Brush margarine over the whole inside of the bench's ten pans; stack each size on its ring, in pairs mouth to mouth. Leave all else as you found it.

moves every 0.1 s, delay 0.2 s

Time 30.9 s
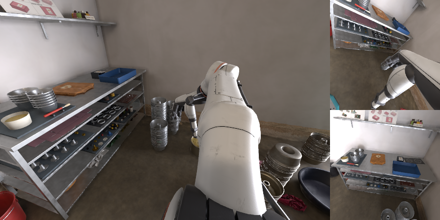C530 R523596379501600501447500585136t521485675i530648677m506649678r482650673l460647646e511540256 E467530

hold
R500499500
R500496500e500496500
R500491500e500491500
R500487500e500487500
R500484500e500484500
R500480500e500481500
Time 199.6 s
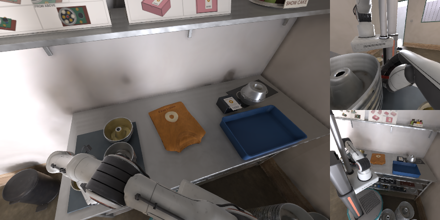C550 R447688285562577516545482412010t521551677i534582678m510582680r486562579l469560572e470592270 E526550

Rt500495500i500506500m499508500r500499502l500499502
Rt500489500i500511500m499514499
Rt500491500i500508500m499515499r500497508l501497507
Rt500492500i500502500r500498505l501498504
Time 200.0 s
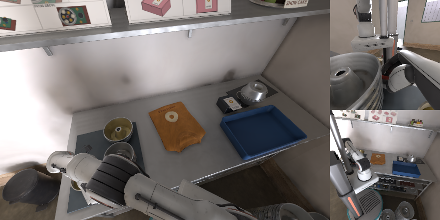C550 R447688286562577516545482412017t521548676i534587678m509585678r486561580l469559573e470592270 E526550

Rt499492501m500499500r500498509l501498508
Rt498493501m500495500r500499507
R502499500t498493501r500499506l501499505
R502497500t497493501
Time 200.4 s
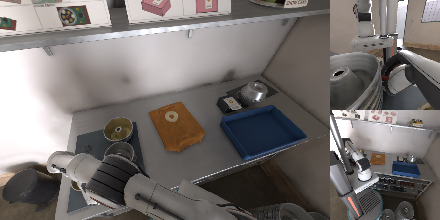C550 R447688285562577516545483412029t523543676i534592678m509595678r486558589l469556581e470592270 E526550

R501494500t497494501m500499500l501500502
R501489501t498496501r500500501
R501486500t500502500
R502490500t501505500
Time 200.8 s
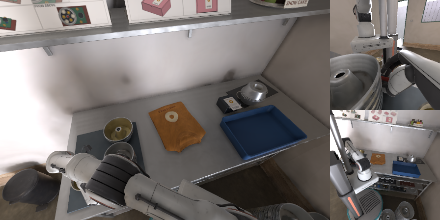C550 R447687285562577516545483412033t521537677i534592678m509592678r486557593l470555584e471591270 E526550

R502496500t502505500
Rt502504500
Rt502502500
R501498500t502498500i500503500m500503500
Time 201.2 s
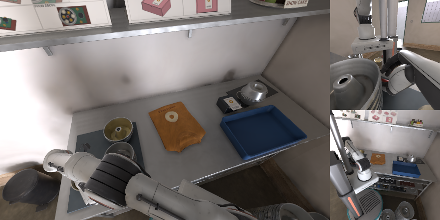C550 R447683285562577516545483412030t520541677i534592678m509592678r486557594l470555585e472589270 E526550

R499487500500501501500t501490500i500509500m500509500
R494477500501503503500t501484500i500511500m500511500
R481474501503507507500t501484500
R468477502503512510500t502488500m500504500
R457477507504517514500t501493500
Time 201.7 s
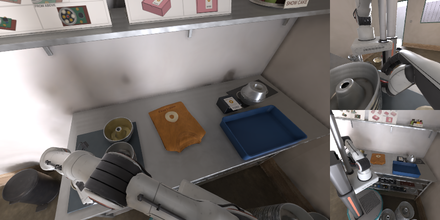C550 R446678285560578516544484412044t521535676i534600678m509600678r486557594l470555585e473586270 E526550

R453478515504520516500t500501500
R457480528503523515500t499505500
R465485539502524514500
R476489549502525512500t499503500
